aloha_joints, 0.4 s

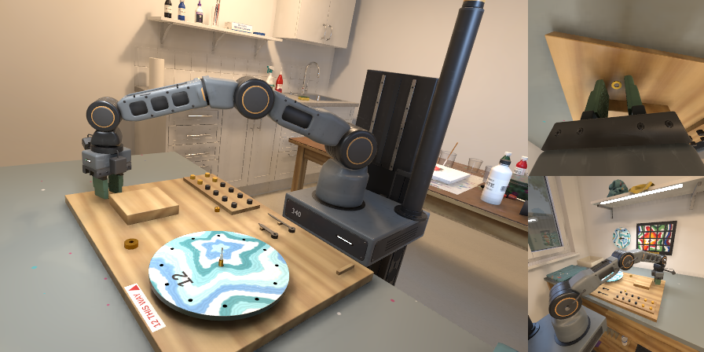R joints 27 64 44 0 72 43, 622 -281 39, 0 0 -100, -94 -34 0, 28. Torso joints 486. Base. Camera 858 517 393, -64 -69 -33, -75 65 12
[0.464, 1.113, 0.770, 0.001, 1.258, 0.759, 0.30, 0.486, 0.000, 0.000, 0.000]

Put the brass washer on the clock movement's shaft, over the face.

[0.465, 1.125, 0.774, 0.001, 1.242, 0.759, 0.00, 0.486, 0.000, 0.000, 0.000]
